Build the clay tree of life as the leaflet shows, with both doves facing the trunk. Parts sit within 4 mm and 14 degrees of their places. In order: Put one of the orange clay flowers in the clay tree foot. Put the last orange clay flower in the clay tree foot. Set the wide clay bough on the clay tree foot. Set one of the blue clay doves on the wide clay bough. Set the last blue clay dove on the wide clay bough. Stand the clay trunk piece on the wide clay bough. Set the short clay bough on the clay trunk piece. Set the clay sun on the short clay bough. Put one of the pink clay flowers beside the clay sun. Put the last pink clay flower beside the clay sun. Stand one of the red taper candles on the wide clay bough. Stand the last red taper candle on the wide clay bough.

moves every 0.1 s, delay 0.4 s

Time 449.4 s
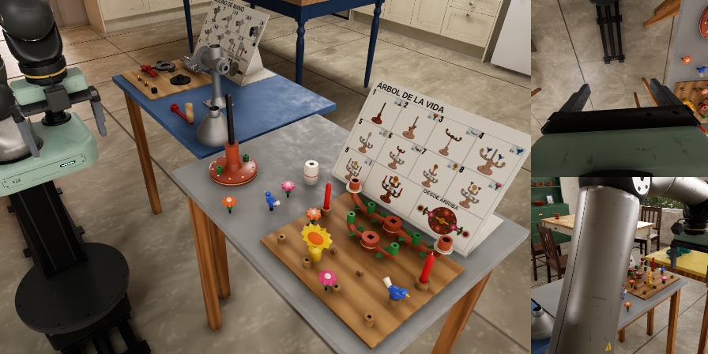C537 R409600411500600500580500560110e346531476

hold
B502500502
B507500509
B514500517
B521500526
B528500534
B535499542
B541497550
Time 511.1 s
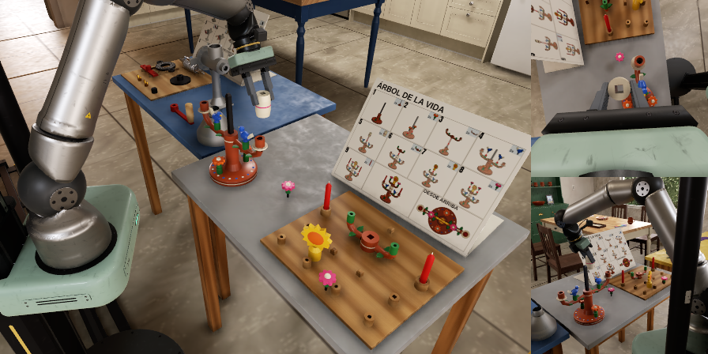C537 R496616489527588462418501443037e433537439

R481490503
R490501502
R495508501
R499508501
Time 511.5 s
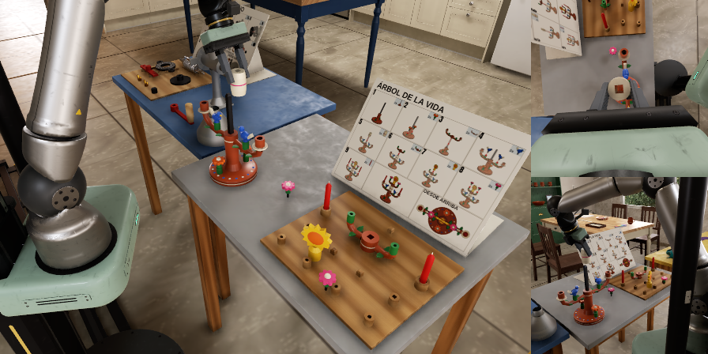C537 R479602493530588464423500436037e423531434

hold
hold
R500500500
hold
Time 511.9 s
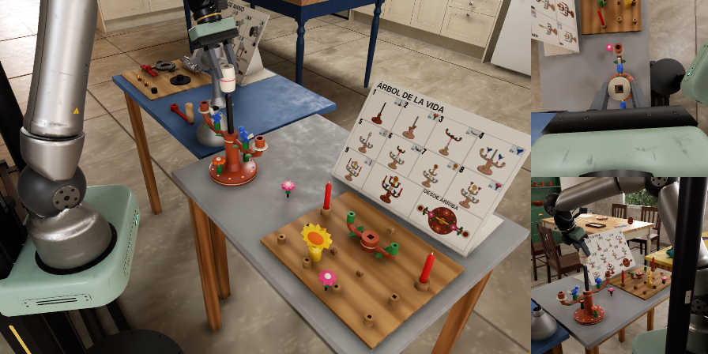C537 R475603493530588464423500436037e422531434

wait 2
R500502500
R500505500
R500506500
R500506500
R500507500
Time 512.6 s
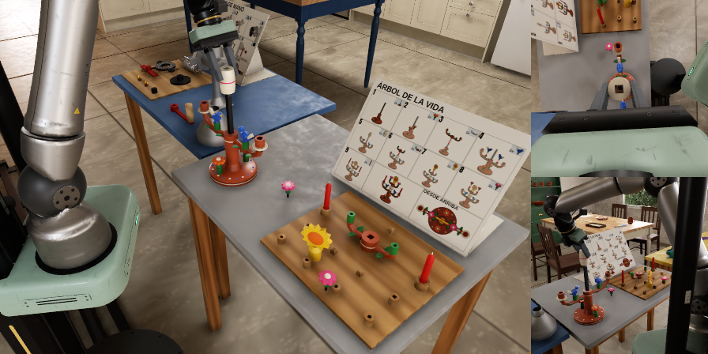C537 R475603493530588464423500436037e422531434

R500509500
R500514500
R500520500
R500526500
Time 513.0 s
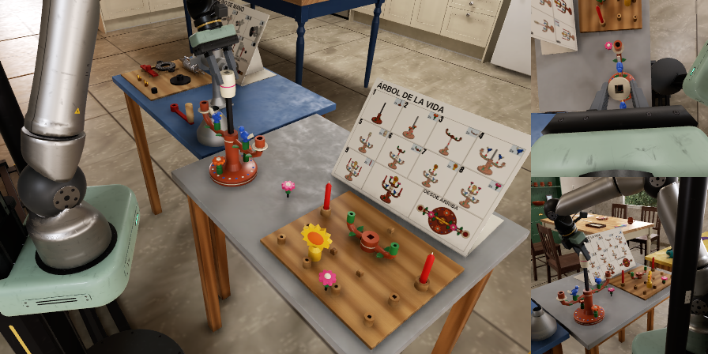C537 R475606493530588464423500436037e422531434

R500530500
R500531500
R500531500
R500527500
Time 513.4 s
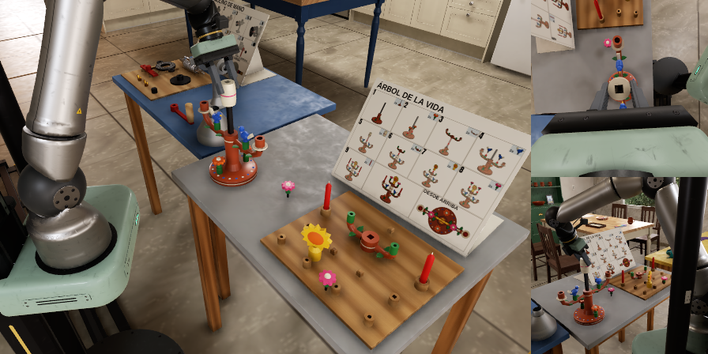C537 R476614493530588464423500436037e424532436

R500521501
R499515500
R500510500
R500507500
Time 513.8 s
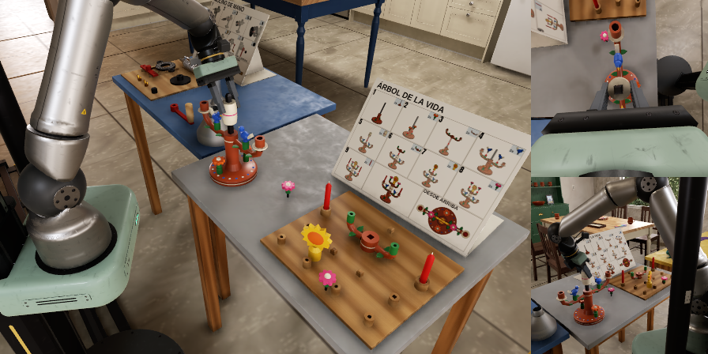C537 R476629493530588464423500436037e427535440

R500505500
hold
hold
R500501500500500500514
